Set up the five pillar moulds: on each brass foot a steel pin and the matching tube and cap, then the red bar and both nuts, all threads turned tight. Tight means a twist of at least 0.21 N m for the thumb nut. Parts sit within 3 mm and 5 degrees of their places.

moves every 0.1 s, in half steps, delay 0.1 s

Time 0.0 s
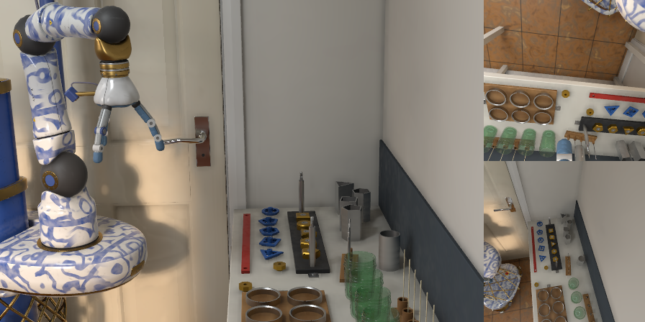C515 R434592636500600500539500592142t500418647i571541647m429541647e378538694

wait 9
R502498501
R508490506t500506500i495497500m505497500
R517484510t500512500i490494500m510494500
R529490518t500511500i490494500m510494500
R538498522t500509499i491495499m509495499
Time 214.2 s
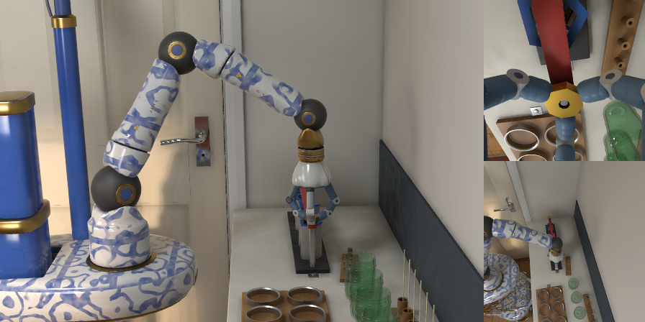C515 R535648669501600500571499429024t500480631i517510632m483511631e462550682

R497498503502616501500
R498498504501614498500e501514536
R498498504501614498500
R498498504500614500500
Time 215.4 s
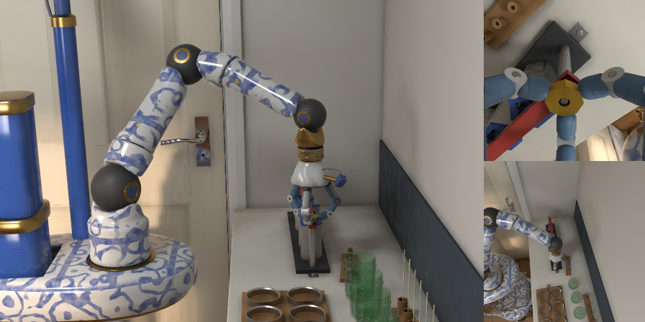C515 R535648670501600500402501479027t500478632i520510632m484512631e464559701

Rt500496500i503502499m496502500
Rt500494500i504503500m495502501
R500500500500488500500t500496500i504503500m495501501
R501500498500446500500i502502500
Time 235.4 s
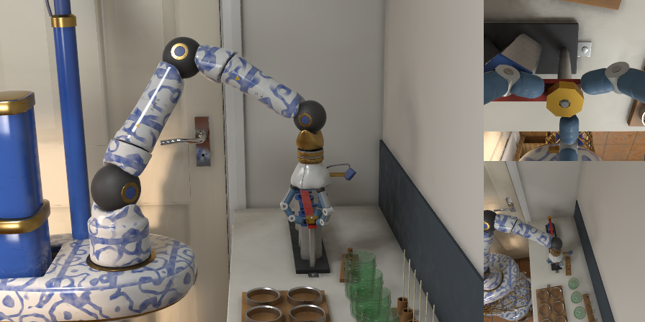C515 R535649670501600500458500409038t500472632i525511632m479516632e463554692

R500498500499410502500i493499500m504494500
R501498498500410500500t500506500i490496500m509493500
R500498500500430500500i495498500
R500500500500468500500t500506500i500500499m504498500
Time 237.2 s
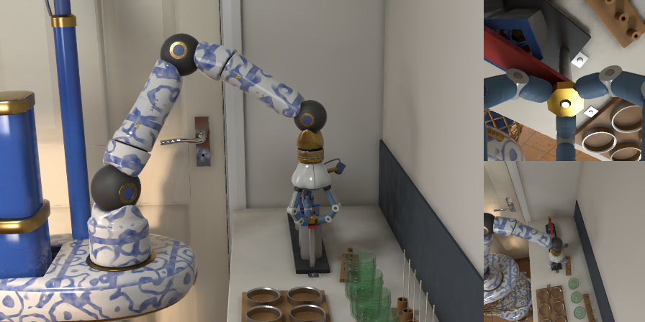C515 R535649670500600500511500401024t500480631i519508632m485511632e463551686

R499498502500524500500t500507496i482497491m513488490
R499496502500528500500
R499496502500522500500i482500491m512487490
R499498502500512500500
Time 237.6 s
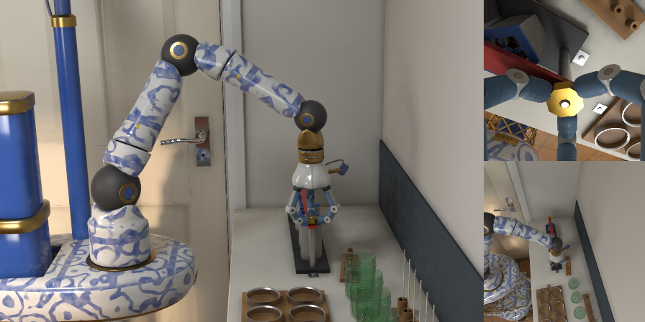C515 R535649669500600500495500400024t500480631i520506632m485512632e463552687

Ri481502490m511485489
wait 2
R497496501t500504498i491499496m507493495
R497494501t500499500i500500501m501500500
Ri501501500m499500500
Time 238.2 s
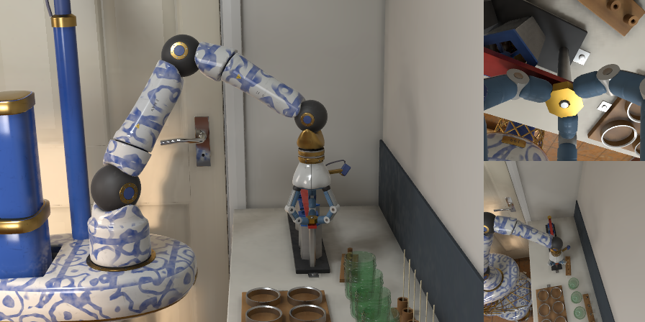C515 R535649669500600499491499400024t500480631i520505632m485512632e463552687

R497494501t500498500m499500500
Rt500498500i500502499m498500499
R500494500t500497500i501502499m498500499
R500480500t500494500i504506499m491502499
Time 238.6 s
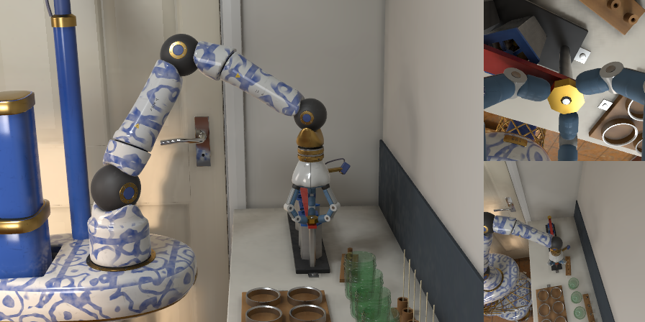C515 R535648670500600500490500401029t500478631i523506633m484514633e463551687

R498462499t500498501i501505500m496500500
R496442498t500494501i504506501m493502501e476488494
R494424499t500492504i507507506m491504506e469484490
R477406498t500489507i508506507m490504507
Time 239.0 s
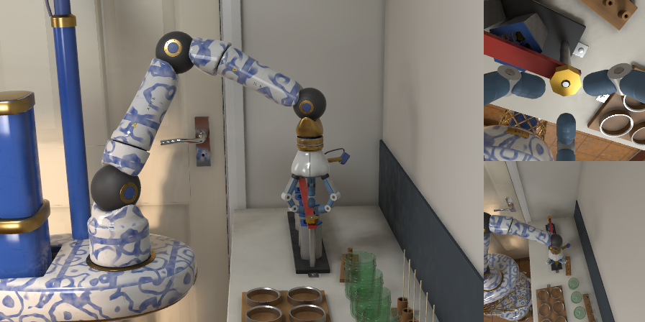C515 R534640670501600500490500401038t500473632i525512632m477515632e459549686

R456400495
R428416494
R408442494t500497502i501501501
R405474492t500499501
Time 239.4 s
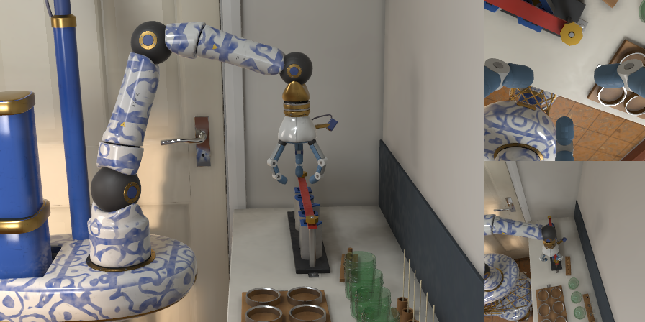C515 R525620669501600500490500401058t500462639i532518639m468519639e445542677

R418502492t500501500
R447520496t500501499
R471528500
R488520501
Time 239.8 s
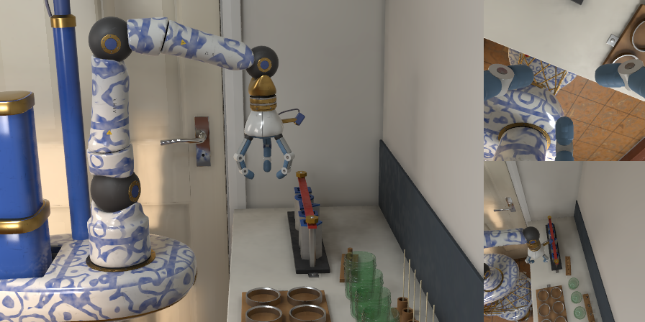C515 R508618667501600500490500401059t500463640i533518639m468519639e429539654

R496506500499500502500
hold
hold
hold
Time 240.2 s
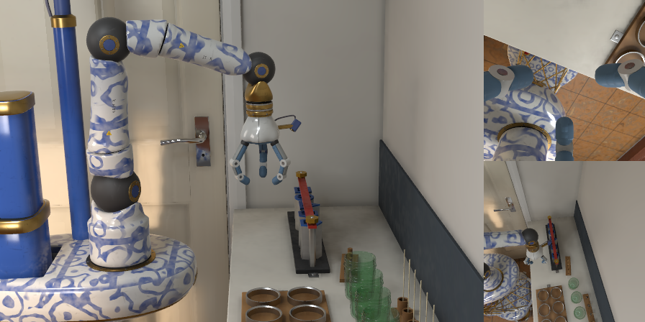C515 R506621668500600499490499401059t500462639i533518640m468519639e428539654

hold
hold
hold
hold
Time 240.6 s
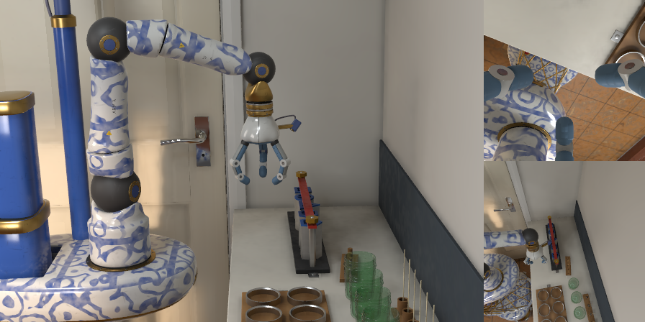C515 R506621668500600499490499401059t500462639i533518640m468519639e428539654

hold
hold
hold
hold
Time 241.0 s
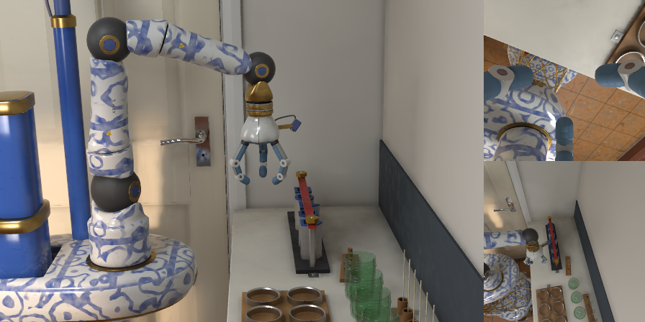C515 R506621668500600499490499401059t500462639i533518639m468519639e428539654

done
